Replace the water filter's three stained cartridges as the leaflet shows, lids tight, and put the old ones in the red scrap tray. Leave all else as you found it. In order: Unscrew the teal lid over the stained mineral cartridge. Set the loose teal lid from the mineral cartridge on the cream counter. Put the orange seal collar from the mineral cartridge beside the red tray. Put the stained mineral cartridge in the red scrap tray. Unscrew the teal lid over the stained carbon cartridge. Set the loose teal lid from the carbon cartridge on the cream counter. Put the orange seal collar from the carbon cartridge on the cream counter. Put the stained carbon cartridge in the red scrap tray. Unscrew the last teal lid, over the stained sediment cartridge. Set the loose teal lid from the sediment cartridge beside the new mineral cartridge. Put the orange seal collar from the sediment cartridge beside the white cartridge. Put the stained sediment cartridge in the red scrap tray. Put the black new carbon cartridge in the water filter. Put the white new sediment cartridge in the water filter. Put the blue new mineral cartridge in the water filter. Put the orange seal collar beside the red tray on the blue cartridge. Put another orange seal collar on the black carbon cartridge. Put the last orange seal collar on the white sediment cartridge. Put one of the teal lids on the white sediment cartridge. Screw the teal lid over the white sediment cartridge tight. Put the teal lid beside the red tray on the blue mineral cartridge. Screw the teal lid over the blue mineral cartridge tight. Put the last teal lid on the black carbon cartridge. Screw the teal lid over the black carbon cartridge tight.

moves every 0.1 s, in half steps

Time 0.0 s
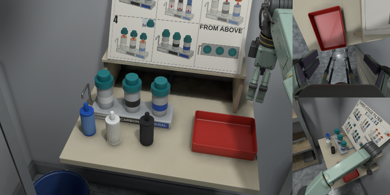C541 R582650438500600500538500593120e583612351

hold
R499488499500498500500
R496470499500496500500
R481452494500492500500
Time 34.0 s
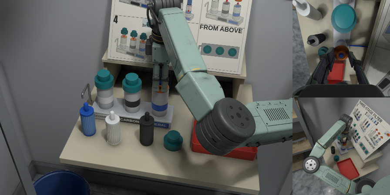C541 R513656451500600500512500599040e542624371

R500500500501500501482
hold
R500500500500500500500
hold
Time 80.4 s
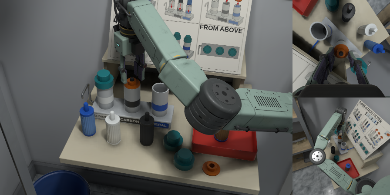C541 R491654455500600500416500445041e537620383

R500516500
R500510500
R500504500
hold
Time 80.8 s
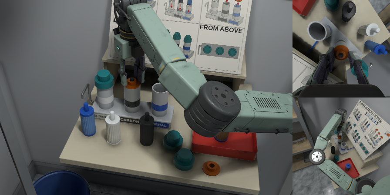C541 R491656455500600500416500445041e537622382

R500500500500500500482
hold
hold
hold
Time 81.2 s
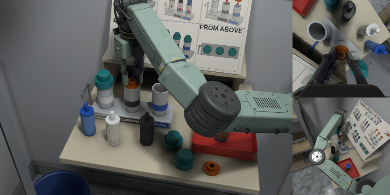C541 R491656455500600500416500445030e537622382

hold
hold
hold
R500500500500500500497
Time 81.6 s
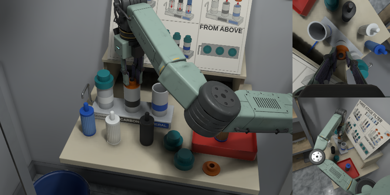C541 R491656455500600500416500445025e537622382

hold
hold
hold
hold
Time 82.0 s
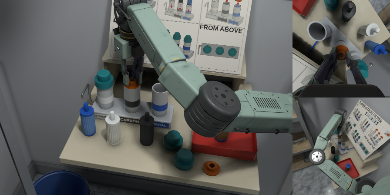C541 R491656455500600500416500445025e537622382

R500492500
R500484500
R501474501500508500500
R501468499500518500500
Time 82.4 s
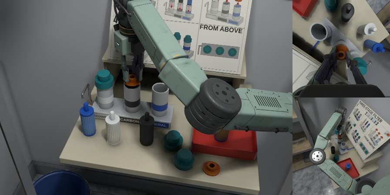C541 R491653455500600500415500447025e537620383

R505458491500534500500
R509452478500550500500
R520462451500566500500e519490466
R529482425499576499500e536492435
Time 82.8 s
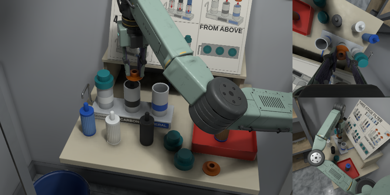C541 R494644448500600500401500486025e539618380

R537504407500584500500e547498416
R538520406500588500500e553510410
R537534407499592499500e560508414
R537544407499596499500e566508417
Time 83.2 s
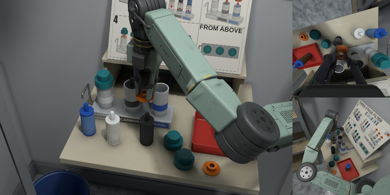C541 R502649428499600500413499550025e550619362

R534554413499596499500e562522424
R531564423500594497500e560526433
R527578433500594497500e556530440
R522586445499588499500e548534449
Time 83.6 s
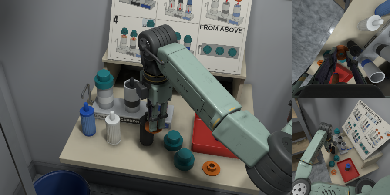C541 R507661414500600500457500590025e563624347

R516596461500582500500e533546460
R511596475500574500500e525536472
R506582487500566500500e515526484
R502560494500554500500
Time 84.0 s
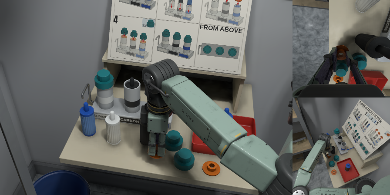C541 R510682408500600500515500599025e569631341

R501534499500532500500
hold
R500500500
hold
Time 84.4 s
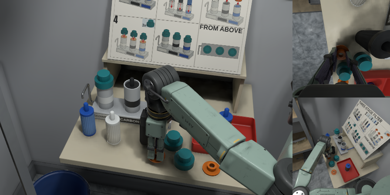C541 R510685408500600500524500597025e569634340

hold
R500512500
R500522500
R500524500
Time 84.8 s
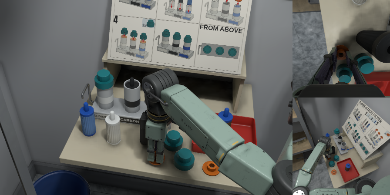C541 R510688408500600500524500597025e569635340

R500516500
R500510500
R500508500500500500516
hold
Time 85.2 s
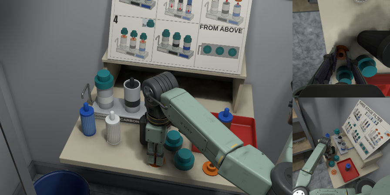C541 R510690408500600500524500597026e569637339

hold
hold
hold
hold
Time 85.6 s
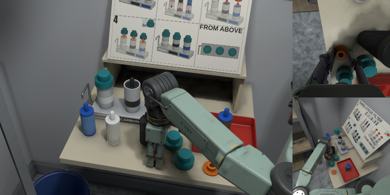C541 R510690408500600500524500597041e569637339

hold
hold
R500478500
R499454501500500500488
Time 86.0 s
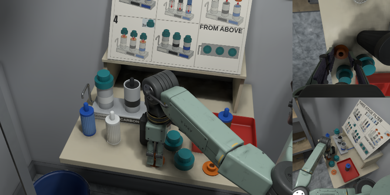C541 R510687408500600500524500597041e569636340

R499424504
R498406509
R491400519
R486400531
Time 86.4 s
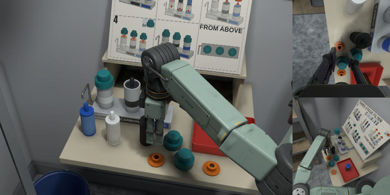C541 R509668411500600500524500597029e568627343

R482408548
R475416561
R469432577500502500500
R464448589
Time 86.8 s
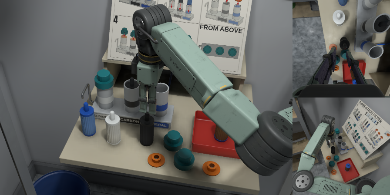C541 R503651424500600500525500597029e558617354

R462468594e444466581
R461480596
R461490599
R461498599
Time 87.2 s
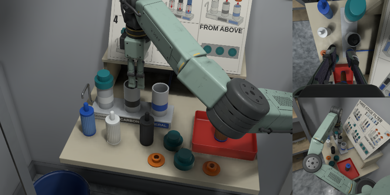C541 R495647445501600500525500597029e547612372

R467502580
R475504558
R486504531
hold
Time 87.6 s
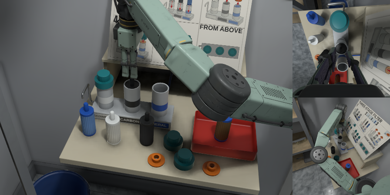C541 R491647456500600500525500597029e540612384

hold
hold
hold
R500502500
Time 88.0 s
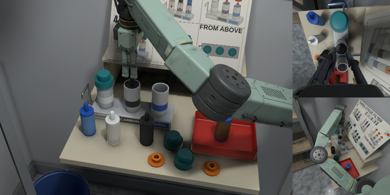C541 R491648455500600500525500597029e540612384

R500508500
R500528500
R500544500
R500542500
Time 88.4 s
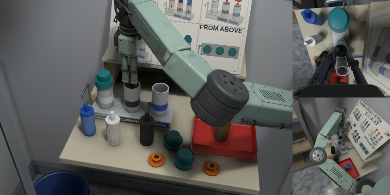C541 R491654456500600500525500597029e540614383

R500526500
R500516500
R500510500
hold
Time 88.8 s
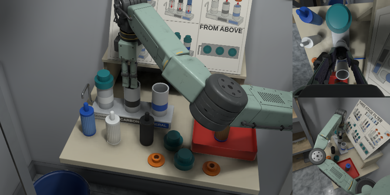C541 R491657456500600500525500597029e539616382

R500502500
R500500500500500500480
hold
hold
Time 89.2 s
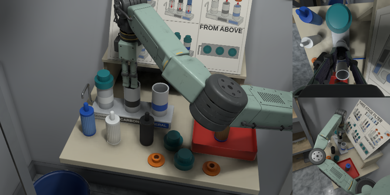C541 R491657455500600500525500597024e539616382

hold
hold
hold
hold
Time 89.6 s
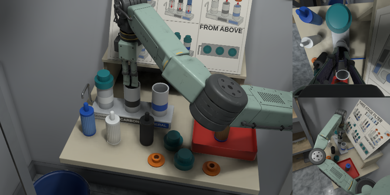C541 R491657455500600500525500597012e539616382

hold
R500492500
R500484500
R500476500
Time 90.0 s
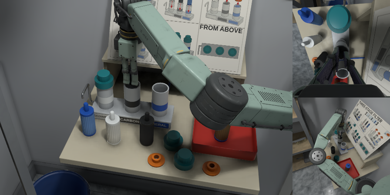C541 R491656455500600500525500597012e539616382

R500470500
R500458500
R500446500
R500434500
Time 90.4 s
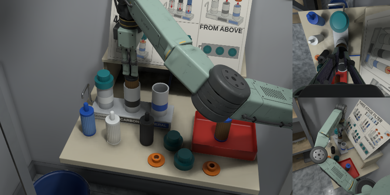C541 R491645455500600500525500597012e540612384

R500428500e510464525
R500426500e513462528
R504424498
R521432489
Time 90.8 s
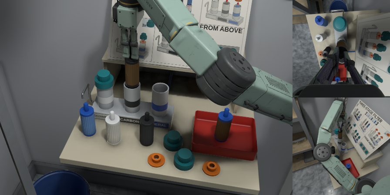C541 R491632455500600500525500597012e543605389

R541444478
R564468463
R581492457
R588512452
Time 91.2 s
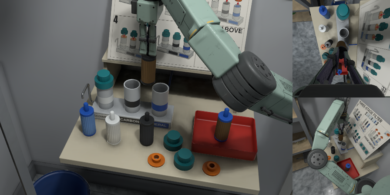C541 R506625448498600501525500597012e550601380

R588522452e545504422
R588530452e546510423
R586534454e535528430
R584540454e530538433
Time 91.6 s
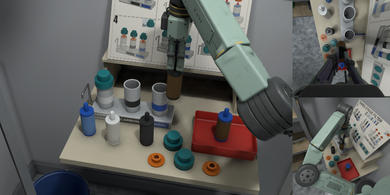C541 R524631438498600500525500597012e559604364

R582542455e536536435
R582548455e543534436
R581552457e545538441
R571560462e542540446
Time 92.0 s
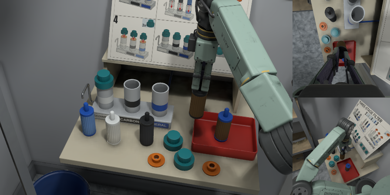C541 R539640430499600500525500597012e568612350

R562566466e537544452
R541564478e525538466
R518550492
R504530498
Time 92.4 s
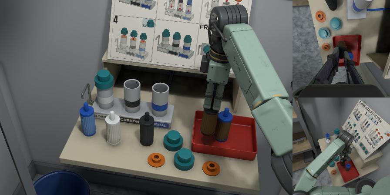C541 R548653425500600500525500597012e573620342

hold
hold
hold
hold
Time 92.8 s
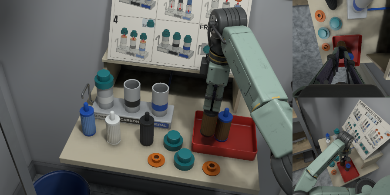C541 R548654425500600500525500597012e573620342

R500508500
R500516500
R500522500
R500524500
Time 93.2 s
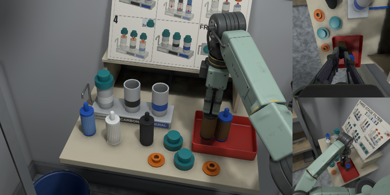C541 R548657425500600500525500597012e573622342

R500530500
R500536500
R501530499
R500518500
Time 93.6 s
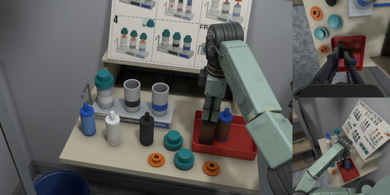C541 R548663425500600500525500597012e572626341

R501510501
R500508500500500500517
Re506494500
R500500500
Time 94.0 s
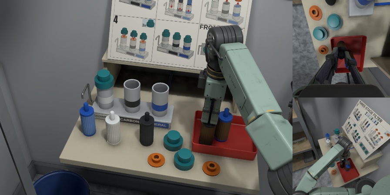C541 R548665425500600500525500597021e573626340

hold
hold
hold
hold
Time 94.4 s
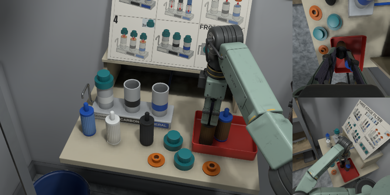C541 R548665425500600500525500597029e573625340

hold
R500480500500500500525
R497460500
R483446507
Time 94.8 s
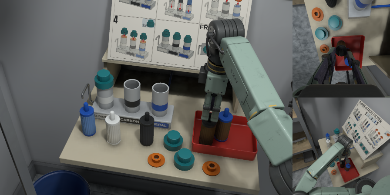C541 R548660425500600500525500597036e573624341

R464442516
R441450528499498499500
R420462536e453464550
R408472541500496500500e451468555
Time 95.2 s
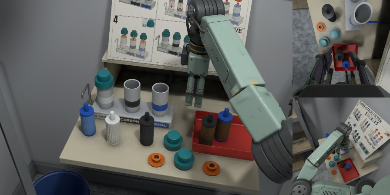C541 R534650431501600500524500597054e565617349

R408478541
R405484541500496503500
R405488541
R403488543500496503500
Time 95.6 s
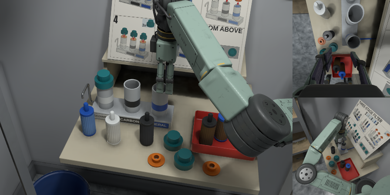C541 R516646439501600500521500598054e554613362

R403490543e454490567
R403492543500496503500e457492569
R402494544e456496574
R402496544500496503500
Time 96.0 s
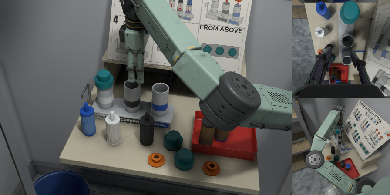C541 R496644448501600500519500598054e544612377

R405498541
R403502540500498503500
R405506541500498503500
R426512533500498503500
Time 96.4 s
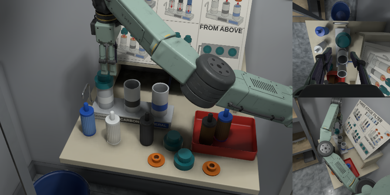C541 R474644457502600500517500599054e535614397

R448514523
R472510510500498503500
hold
hold
